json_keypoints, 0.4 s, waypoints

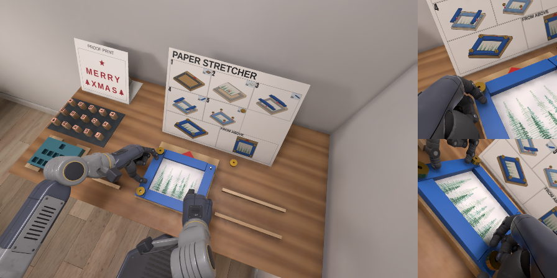R 331 -52 836, 0 0 -100, 94 33 0, 23, tips 17 20 107, 17 74 108, 7 43 74, -10 40 66, -22 39 59. L 412 126 847, -1 -43 -90, -100 3 0, 44, tips 16 -7 124, 15 -89 124, 7 -43 74, -10 -40 66, -21 -39 59. Base. Camera 261 -104 1470, 45 12 -88, 33 -94 4
{"right": {"points": [331.4, -51.3, 955.6, 310.9, -58.7, 835.6, 352.0, -44.4, 835.6], "thumb": [16.7, 20.3, 106.8], "index": [16.6, 74.4, 107.9], "middle": [6.6, 43.3, 74.2], "ring": [-9.7, 40.2, 65.6], "little": [-21.7, 39.2, 59.1]}, "left": {"points": [412.9, 177.4, 955.3, 379.4, 126.8, 846.9, 443.7, 125.0, 846.9], "thumb": [16.4, -6.9, 123.8], "index": [14.7, -89.1, 123.8], "middle": [6.6, -43.4, 73.7], "ring": [-10.3, -40.3, 65.7], "little": [-21.4, -39.3, 59.5]}, "base": [0.0, 0.0, 0.000]}

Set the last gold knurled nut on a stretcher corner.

{"right": {"points": [331.5, -50.3, 960.4, 311.1, -57.8, 840.4, 352.4, -43.4, 840.4], "thumb": [16.2, 20.2, 107.3], "index": [17.0, 73.6, 108.1], "middle": [6.6, 43.3, 73.5], "ring": [-9.7, 40.2, 65.4], "little": [-21.5, 39.2, 59.2]}, "left": {"points": [411.8, 177.9, 952.9, 377.8, 127.6, 844.3, 443.5, 125.7, 844.5], "thumb": [13.3, -5.1, 123.1], "index": [14.6, -89.6, 123.8], "middle": [6.6, -43.4, 73.8], "ring": [-10.4, -40.4, 65.6], "little": [-21.2, -38.5, 59.5]}, "base": [0.0, 0.1, 0.000]}
